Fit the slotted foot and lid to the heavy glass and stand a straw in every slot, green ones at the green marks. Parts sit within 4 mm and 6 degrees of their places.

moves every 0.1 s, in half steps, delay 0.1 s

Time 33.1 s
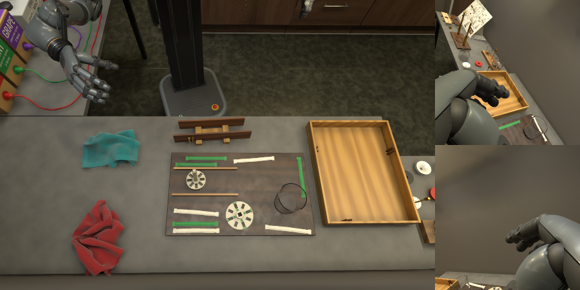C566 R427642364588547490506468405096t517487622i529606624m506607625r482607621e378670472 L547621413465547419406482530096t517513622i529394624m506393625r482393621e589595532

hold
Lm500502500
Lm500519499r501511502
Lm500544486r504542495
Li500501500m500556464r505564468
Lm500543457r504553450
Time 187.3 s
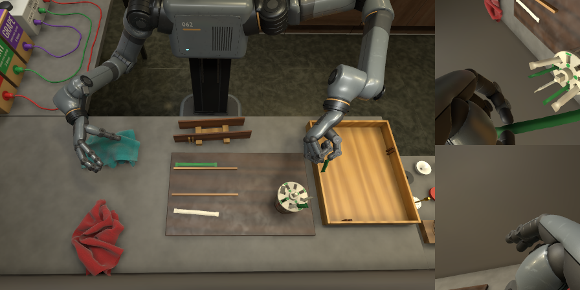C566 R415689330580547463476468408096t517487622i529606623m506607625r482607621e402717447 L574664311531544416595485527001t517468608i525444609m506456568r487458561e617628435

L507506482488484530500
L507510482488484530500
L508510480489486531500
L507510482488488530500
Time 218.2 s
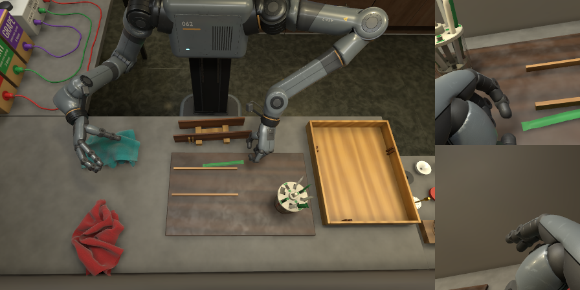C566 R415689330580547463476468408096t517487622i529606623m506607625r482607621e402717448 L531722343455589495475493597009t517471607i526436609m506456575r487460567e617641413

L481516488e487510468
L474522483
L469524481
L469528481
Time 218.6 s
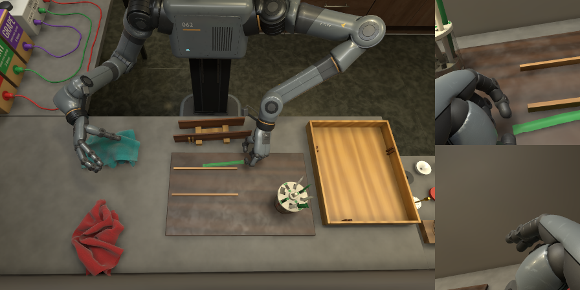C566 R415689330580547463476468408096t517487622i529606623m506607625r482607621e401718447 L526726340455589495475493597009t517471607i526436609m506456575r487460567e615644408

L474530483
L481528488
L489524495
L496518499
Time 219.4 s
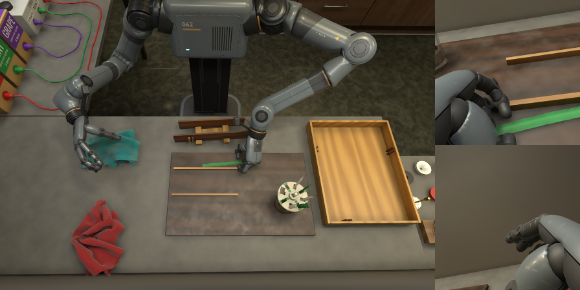C566 R415689330580546463476468408096t517487622i529606623m506607625r482607621e401717447 L521733337455589495475493597009t518471607i526436609m506456575r487460567e610651399

L501502499t500498501i500503500
L501498499t500496501i500505500
hold
L500498500i499505500
Lt499498500i499505500
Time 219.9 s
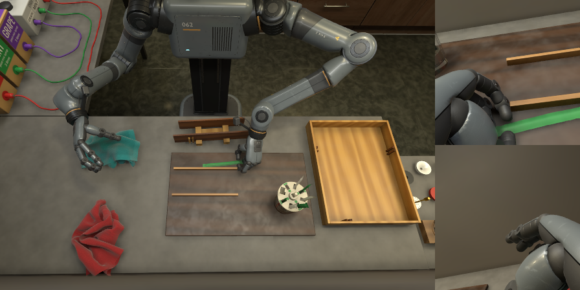C566 R415689330580546463476468408096t517487622i529606623m506607625r482607621e401718447 L521733337455589495475493597004t518468608i525440609m506456575r487460567e610651399

Lt499498500i499505500
Lt500497500i500505500
Lt500500499i500502499
Lt501497498i500503497m500500497r500500497
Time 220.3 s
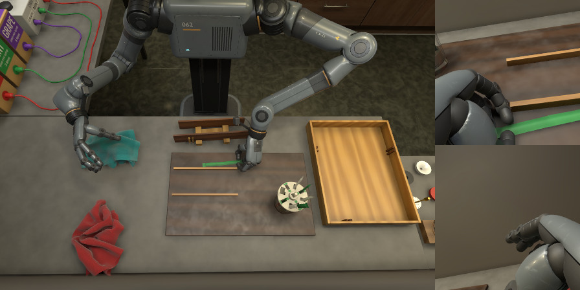C566 R415689330580546463476468408096t517487622i529606623m506607625r482607621e401718447 L521733337455589495475493597001t517467608i525444610m506456575r487460567e611651399

hold
Lt501494498i500505498m500500497r500500497
Lm500500497r500500497
Lm500500497r500500497
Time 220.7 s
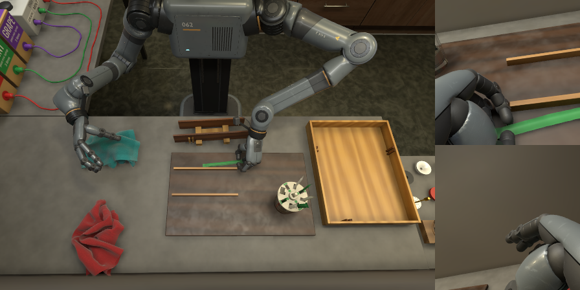C566 R415689330580547463476468408096t517487622i529606623m506607625r482607621e401718447 L521733337455589495475493597001t517468608i525444609m506456572r487460564e611651399

L500498500t501495498m500500497r500500497
L500494500
L503486497501500499500m500500497r500499498
L504476493501500496500
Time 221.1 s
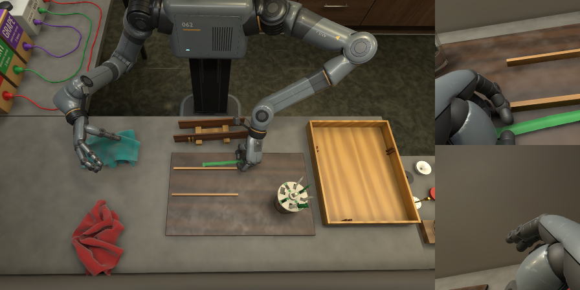C566 R415689330580547463476468408096t517487622i529606623m506607625r482607621e401718447 L521732337455589495475493597001t517468608i525444610m506456568r487460561e611651399

L508462486501498490500
L514452480501496482500i500505497m500499498r500499498e493458490
L521442470502496475500
L525434463504496467500
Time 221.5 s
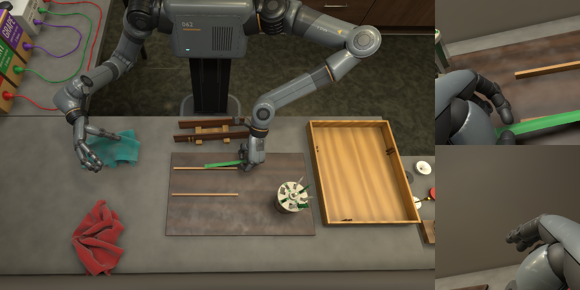C566 R415689330580547463476468408096t517487622i529606623m506607625r482607621e401717447 L524724333464593495473494596001t517468608i525444610m506456566r487458559e610645398

L526430464504496465500
L526426464504496462500
L523426467502494460500
L522426471501494462500e466456475
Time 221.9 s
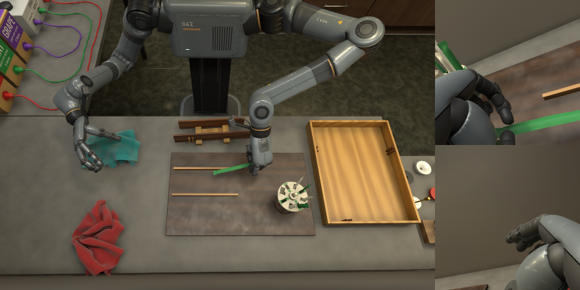C566 R415689330580546463476468408096t517487622i529606623m506607625r482607621e402717448 L531709326489599497469500595001t517468608i525445610m506455565r487458558e606635394

L518424478501494462500e464454477
L515424484499494463500
L511426491498496462500
L510432498498496462500
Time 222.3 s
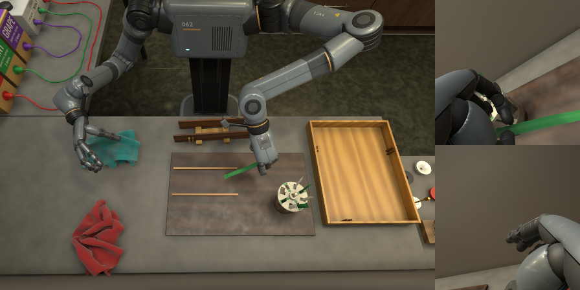C566 R415689330580547463476468408096t517487622i529606623m506607625r482607621e401717447 L536693321517598497466509594001t517468608i525445610m506455565r487458558e599626390

L509438503498494462500
L510446504499492463500
L513456504499492463500e466474484
L517464503501494462500e463474484
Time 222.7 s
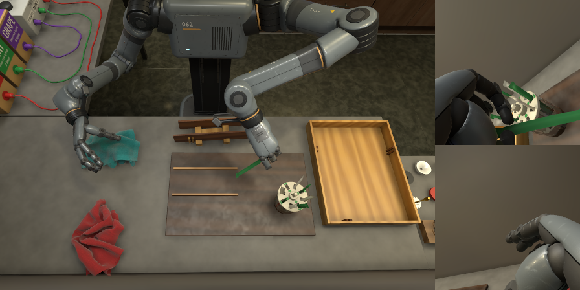C566 R415689330580547463476468408096t517487622i529606623m506607625r482607621e401717447 L539680322543590497466519592001t517468608i525445610m506455565r487458558e591621386

L521472498502492463500e460472487
L524478493504492462500e456468488
L527480487505492463500e453466491
L528482483505492463500e450468491
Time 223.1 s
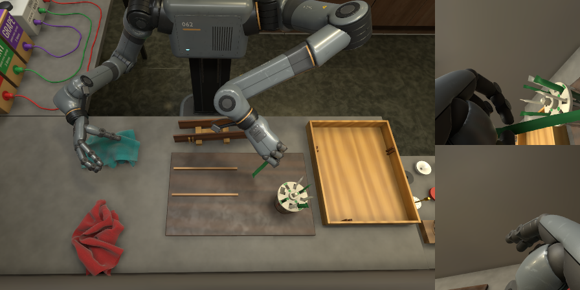C566 R415689330580547463476468408096t517487622i529606623m506607625r482607621e401717447 L545674321567574501468527591001t517468608i525445610m506455565r487458558e583615383

L531484480505492463500e450472491
L534484477505492466500e452476492
L532486478505492469500e462488491
L528488480504492473500
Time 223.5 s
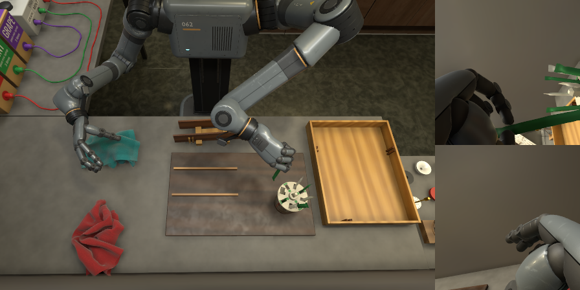C566 R415689330580547463476468408096t517487622i529606623m506607625r482607621e401717447 L552670317583555509470532590001t517468608i525445610m506455565r487458558e573609381

L521492484502496480500
L514496491501498487500
L508498497
hold
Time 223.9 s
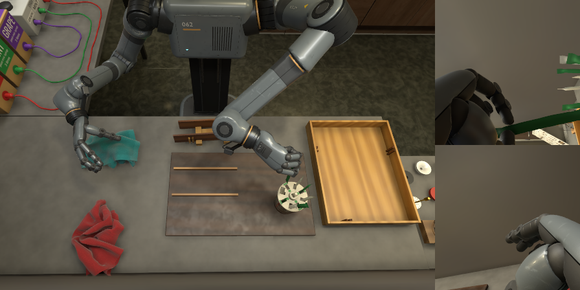C566 R415689330580547463476468408096t517487622i529606623m506607625r482607621e401717447 L556668314589543513471534589001t517468608i525445610m506455565r487458558e568609379

L500500500500500500500
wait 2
L499504496499496499500
L496510490497490497500
L494516486494486494500
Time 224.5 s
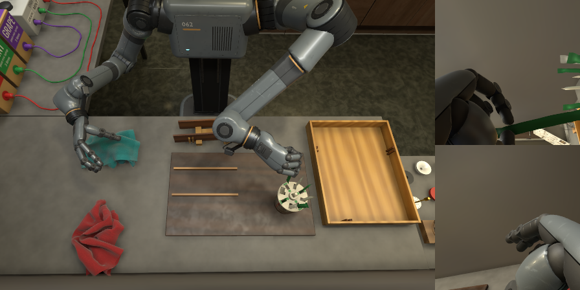C566 R415689330580547463476468408096t517487622i529606623m506607625r482607621e401717447 L556668314589543513470535589001t517468608i525445610m506455565r487458558e568610378

L493518487493486496500e466520478
L496516496494490497500e474512486
L500510503e489504495
L503510506
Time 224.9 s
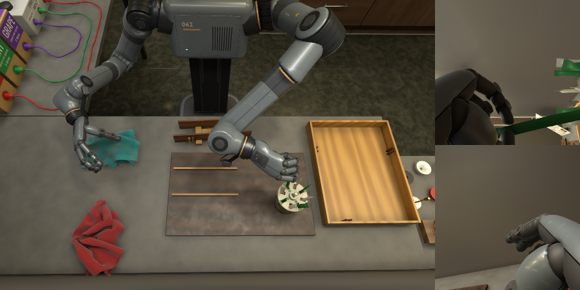C566 R415689329580547463476468408096t517487622i529606623m506607625r482607621e401717447 L555671312589541520463539585001t517468608i525445610m506455565r487458558e562613374

L503510506
L503510503501500501500e496498501
L503508500e490492502
L500504497503500500500e487492502
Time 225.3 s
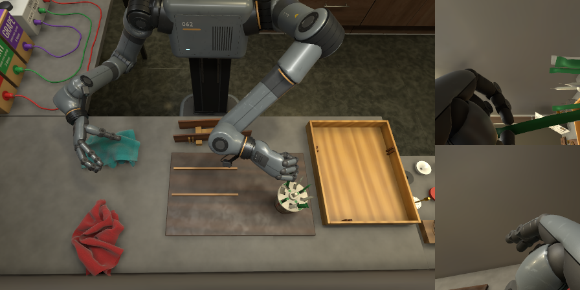C566 R415689330580547463476468408096t517487622i529606623m506607625r482607621e401717447 L555673313589541520463539584001t517468608i525445610m506455565r487458558e561613374

L503502494504500501500e487492502
L503504494
L503502494503500503500t501496499i500506496
L500502497
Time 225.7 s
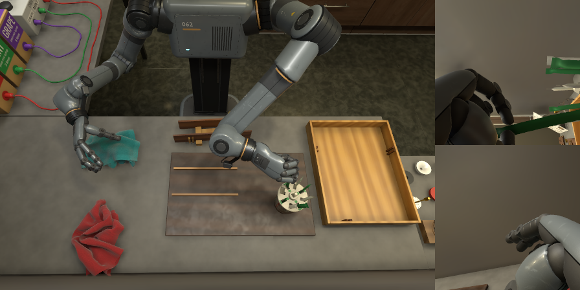C566 R415689330580546463476468408096t517487622i529606623m506607625r482607621e401717447 L556675312589541521462537585001t517468608i525445610m506455565r487458558e559612374

hold
hold
hold
L503506497503500500500
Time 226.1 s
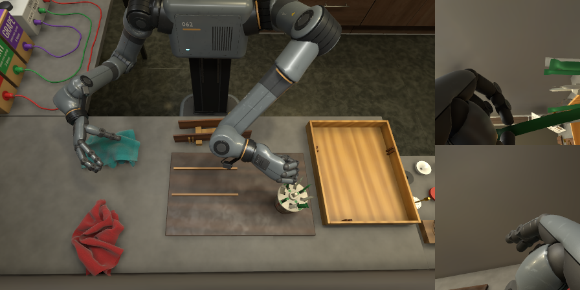C566 R415689330580546463476468408096t517487622i529606623m506607625r482607621e401717447 L556675311588542522462536585002t517468609i525445609m506455565r487458558e559612374

L504514493504500501500
L507524490506500503500
L507530487506500503500
L504536490
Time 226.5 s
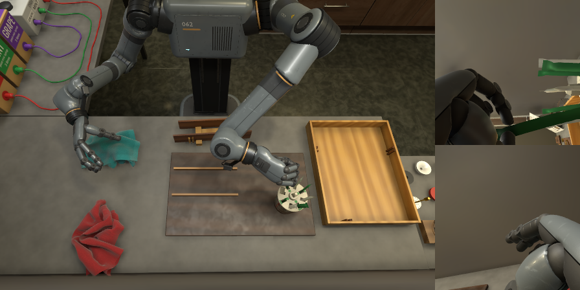C566 R415689330580547463476468408096t517487622i529606623m506607625r482607621e401717447 L557678310588542523462533586002t517468609i525446609m506455565r487458558e559614373

L504540493
L504538496499500501500
L501536496
L501528496501500501500
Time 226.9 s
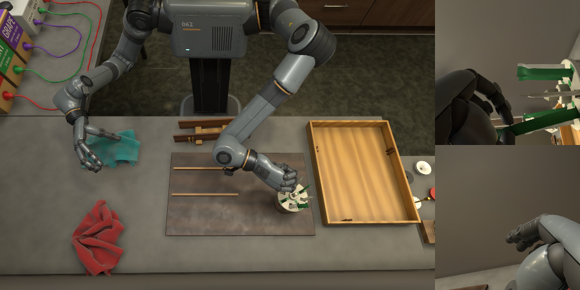C566 R415689330580547463476468408096t517487622i529606623m506607625r482607621e401717447 L558686308587542524461531587002t517468609i525446609m506455565r487458558e558619371

L503518494503500500500t502494497i500504498
L504512496506502500500e491502497
L503510497506502500500e491502497
L500506497
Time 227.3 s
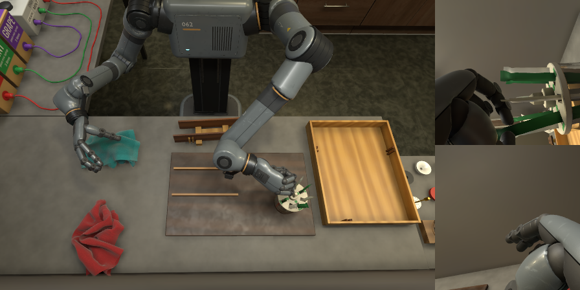C566 R415689330580547463476468408096t517487622i529606623m506607625r482607621e401717447 L558691307587542525461529587002t517468609i525445609m506455565r487458558e557622370

L500506500
L500504500
hold
hold
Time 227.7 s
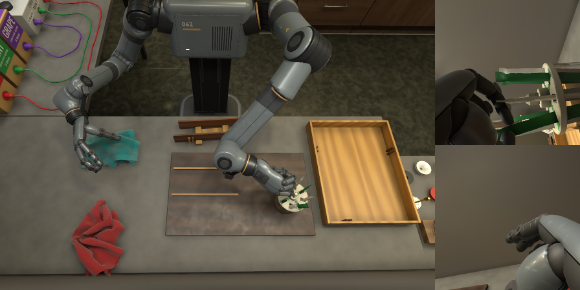C566 R415689330580546463476468408096t517487622i529606623m506607625r482607621e401717447 L558692307588541525462528588002t517468609i525445609m506455565r487458558e557622369

hold
L500500500
L500498500
hold
L501498501501500501500
L501498501504500501500i500503498
Lt501496498i500503499m500501501r500500501
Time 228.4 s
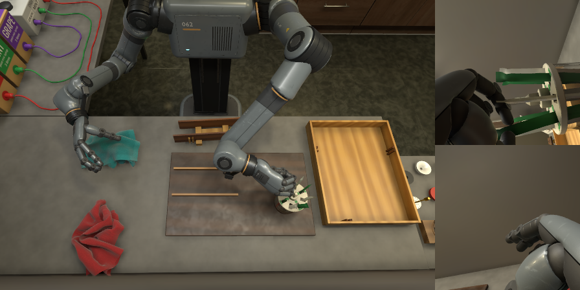C566 R415689330580546463476468408096t517487622i529606623m506607625r482607621e401717447 L558691307587542525462528588002t517468609i525445609m506455565r487458558e557622369

L500502500m500501502r500500502
Lt501495498
L500504500
L500504500
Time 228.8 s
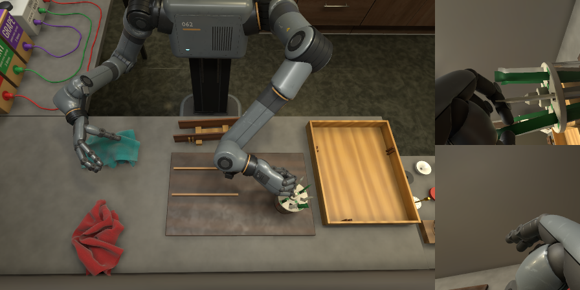C566 R415689330580546463476468408096t517487622i529606623m506607625r482607621e401717447 L558692307587542526461526588001t518468608i525445610m506456567r487458559e557622369

hold
hold
hold
Lt501498499i500502499
Lt500501500i500501500
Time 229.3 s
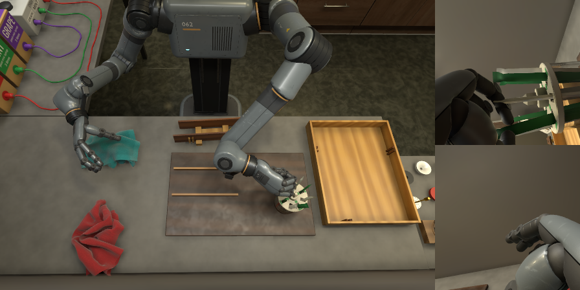C566 R415689330580547463476468408096t517487622i529606623m506607625r482607621e401717447 L558692307587542526462526588001t518468608i525445610m506456567r487458560e557622369

Li500499500
Lt500502500i500498500
Lt500503500i500497500
Lt500506500i501491500m500500503r500501503
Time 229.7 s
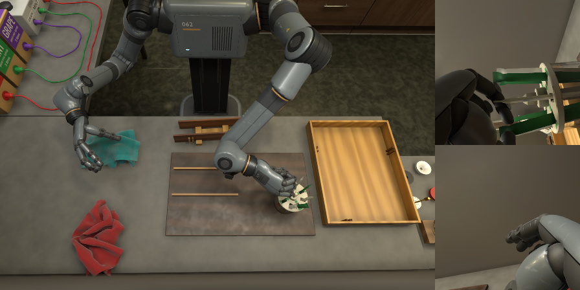C566 R415689330580547463476468408096t517487622i529606623m506607625r482607621e401717447 L558692307587542526462526588003t518469608i525444610m506456567r487458560e557622369

Lt499510500i501487499m500500506r500501505
Lt500507500m500500506r500501505
Lt500503499m500500505r500501504
Li500498500
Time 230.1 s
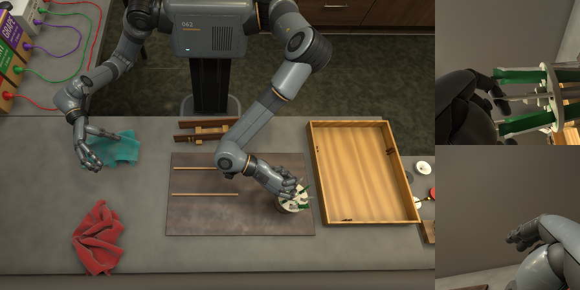C566 R415689330580547463476468408096t517487622i529606623m506607625r482607621e401717447 L558692307587542526461526588018t517478608i526431609m506456573r487459565e557622369

hold
Lr500500501
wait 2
L499498501
L499494501
L499488504
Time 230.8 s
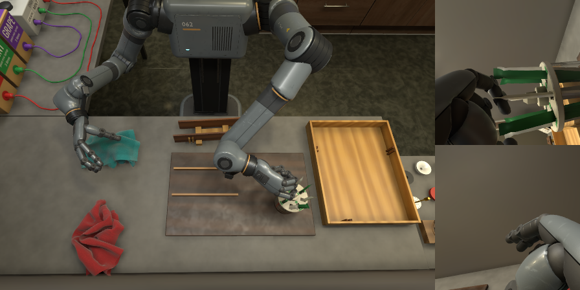C566 R415689330580547463476468408096t517487622i529606623m506607625r482607621e401717447 L558692307587542526462526588017t517477607i526431609m506456574r487460567e557622369

L497484509
L496478510
L495470511
L495460511
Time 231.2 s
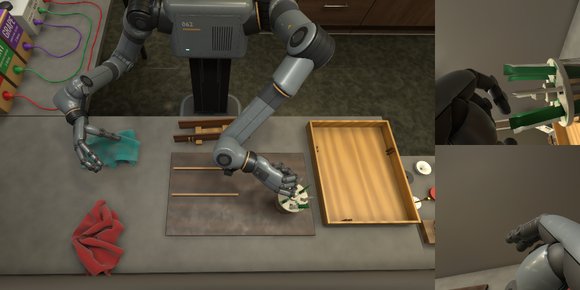C566 R415689330580546463476468408096t517487622i529606623m506607625r482607621e401717447 L557688309587542525462526589017t517477607i526431609m506456574r487460567e558620370

L496454513
L496450521e509464520
L498446534501498501500e513458527
L498448548e519456529
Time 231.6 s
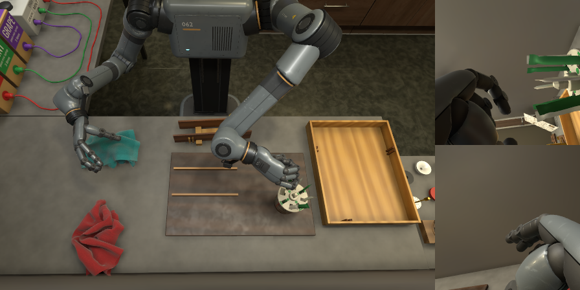C566 R415689330580546463476468408096t517487622i529606623m506607625r482607621e401717447 L556678313587542525462526589017t517477607i526430609m506456574r487460567e560614374

L495456562e510448535
L494462569e494438544
L494468567e485442544
L495476554e491456536
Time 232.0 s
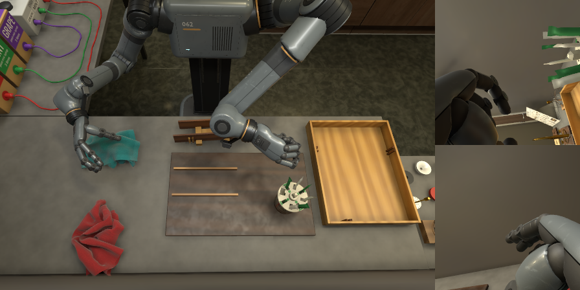C566 R415689330580546463476468408096t517487622i529606623m506607625r482607621e402717447 L556670324587542526461526589017t517477607i526431609m506456574r487460567e562603381

L499484535e492470526
L500492520e493482516
hold
L499500501500500500500
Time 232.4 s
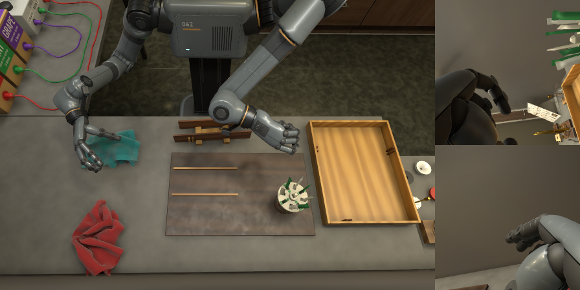C566 R415689330580546463476468408096t517487622i529606623m506607625r482607621e401717447 L555666333587542526461526588017t517477607i526430609m506456574r487460567e560595388

hold
hold
hold
hold
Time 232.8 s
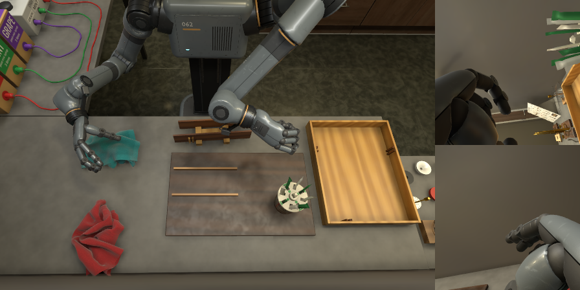C566 R415689330580547463476468408096t517487622i529606623m506607625r482607621e401717447 L555666333587542526461526588017t517477607i526430609m506456574r487460567e560595388

hold
hold
hold
hold
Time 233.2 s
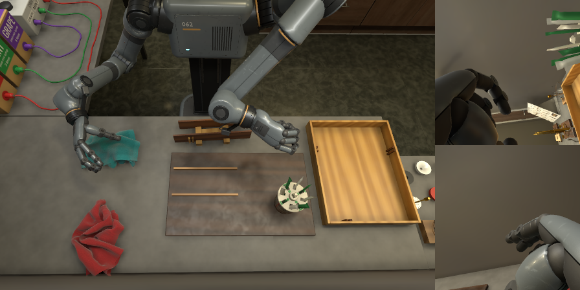C566 R415689330580547463476468408096t517487622i529606623m506607625r482607621e401717447 L555666333587542526461526588017t517477607i526430609m506456574r487460567e560595388

done
